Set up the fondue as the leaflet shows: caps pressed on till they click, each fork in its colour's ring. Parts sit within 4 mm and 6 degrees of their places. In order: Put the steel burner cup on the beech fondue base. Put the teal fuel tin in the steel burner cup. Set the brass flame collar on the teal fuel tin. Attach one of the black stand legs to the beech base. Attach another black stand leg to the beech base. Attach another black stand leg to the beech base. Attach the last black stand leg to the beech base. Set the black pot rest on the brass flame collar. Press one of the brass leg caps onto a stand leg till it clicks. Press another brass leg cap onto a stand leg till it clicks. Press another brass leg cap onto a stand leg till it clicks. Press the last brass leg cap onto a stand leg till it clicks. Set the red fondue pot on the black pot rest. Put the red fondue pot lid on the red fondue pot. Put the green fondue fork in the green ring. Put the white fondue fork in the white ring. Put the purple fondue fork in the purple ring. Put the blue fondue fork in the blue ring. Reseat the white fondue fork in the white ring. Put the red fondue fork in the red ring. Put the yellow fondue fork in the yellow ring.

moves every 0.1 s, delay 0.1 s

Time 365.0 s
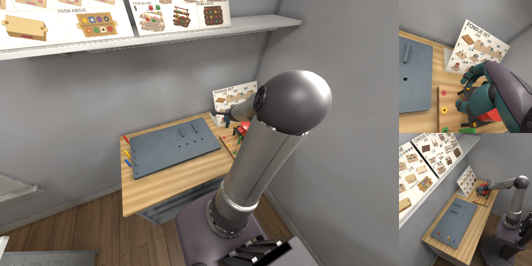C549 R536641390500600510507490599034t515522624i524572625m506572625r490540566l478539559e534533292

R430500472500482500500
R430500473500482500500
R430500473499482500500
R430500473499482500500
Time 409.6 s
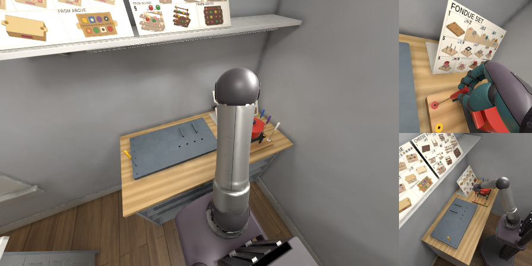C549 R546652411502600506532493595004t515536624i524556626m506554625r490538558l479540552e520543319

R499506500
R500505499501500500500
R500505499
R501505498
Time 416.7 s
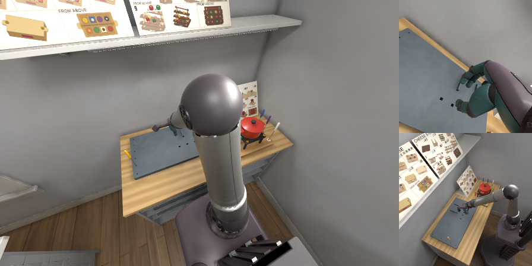C549 R462645379498600508459492591034t515523624i524571625m506571625r490540566l478539559e504534293

R432500472499483500500
R432500472499482500500
R432501472499482500500
R432501472499482501500
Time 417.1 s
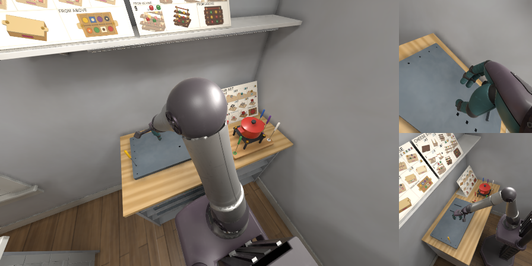C549 R437645369497600506440493580034t515523624i524571625m506571625r490540566l478539559e498536294

R433503472499483501500
R433504472500483501500
R434506472500483500500
R437508473500483500500
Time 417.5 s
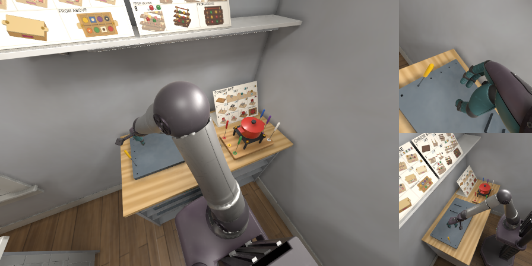C549 R415647360496600505426494567034t515523624i524571625m506571625r490540566l478539559e492539297

R446512478499486500500
R458514483499489501500
R475512489
hold
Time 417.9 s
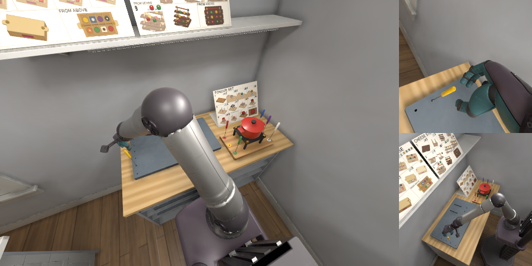C549 R398651353496600503417495555034t515523624i524571625m506571625r490540566l478539559e484544301

hold
hold
hold
hold
hold
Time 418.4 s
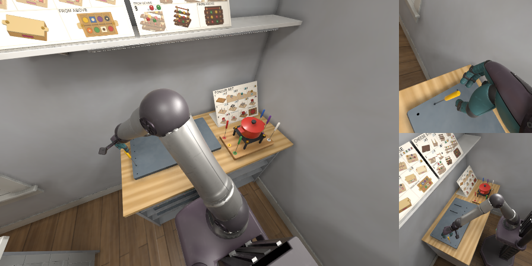C549 R396652353495600503416494554034t515523624i524571625m506571625r490540566l478539559e482546302

hold
R502499500
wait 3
R501508499t500504500i500495500m500496500
R501517498501499499500
R501524498m500495500
R501523499t500503500i500495500m500495500
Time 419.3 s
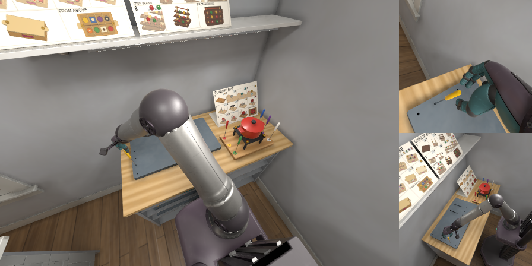C549 R396654353495600503416494554028t515525624i524568625m506569625r490540566l478539559e481547303

R501516499500500500500t500503500i500495500
Ri500495500m500495500
Rt500503500i500495500m500495500
R502500499t500503500i500495500m500495500
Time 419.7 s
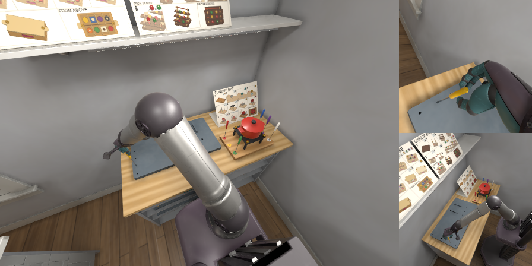C549 R396660352496600503416495553020t515528624i524563625m506564625r490540566l478539559e478549304

Rt500503500i500495500m500495500
Rt500503500i500495500m500495500
Rt500504500i500495500m500495500
R501499500i500495500m500495500
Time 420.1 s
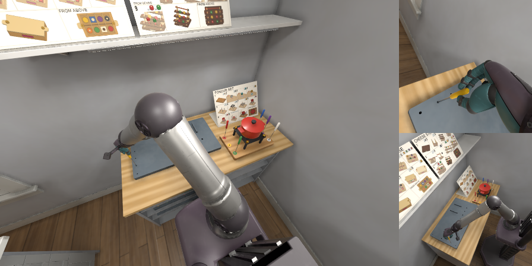C549 R396660352496600503416495553010t515532624i524556625m506557625r490540566l478539559e478549304

Rt500499500i499495500m500495500
Rt500503499i499498499m500499499
Rt501509497i498497498m500498498r500500498l501500498
Rt501514496i499497498m499498498r500500497
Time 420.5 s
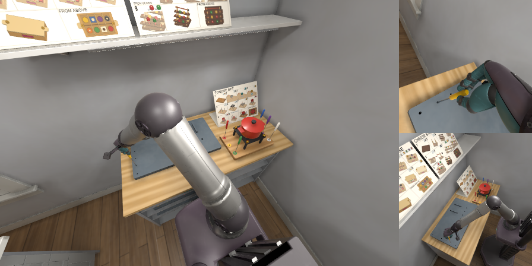C549 R396660352496600503416495553007t515531624i524552626m506553626r490540566l478539559e478549305

Ri499496498m499496498l501500497
Rt501511497i499494498m499495498r500500497
Rr500500497l501500498
Rl500500498
